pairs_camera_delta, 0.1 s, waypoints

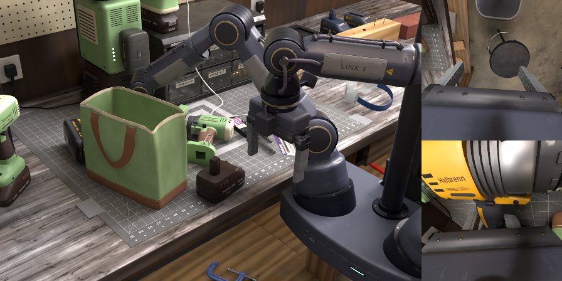R -298 -29 1601, -52 56 65, 25 83 -50, 44. L 122 40 1021, -1 86 51, 64 40 -65, 110. Camera 839, 1 -86 -52

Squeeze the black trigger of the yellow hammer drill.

R: position x=+8 y=-29 z=-19 rotation rx=+0.1 ry=-0.5 rz=-0.3 grip=-10 | L: position x=+2 y=+0 z=-1 rotation rx=+0.0 ry=-0.1 rz=+0.2
